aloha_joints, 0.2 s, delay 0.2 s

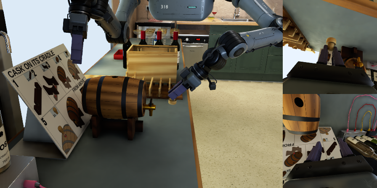R joints 52 0 -3 71 18 -99 53, 729 -244 275, 41 3 -91, 84 38 39, 56. L joints 50 37 -67 94 -55 0 50, 478 27 86, 3 -70 -71, 99 13 -8, 18. Torso joints 492. Base. Camera 1455 124 464, -91 -21 -36, -22 97 0
[0.879, 0.650, -1.162, 1.643, -0.969, 0.003, 0.872, 0.19, 0.900, -0.007, -0.045, 1.240, 0.307, -1.719, 0.922, 0.60, 0.492, 0.000, 0.000, 0.000]

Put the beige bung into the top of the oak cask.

[0.869, 0.601, -1.090, 1.505, -1.022, 0.227, 0.994, 0.13, 0.899, -0.007, -0.046, 1.241, 0.307, -1.720, 0.922, 0.60, 0.492, 0.000, 0.000, 0.000]
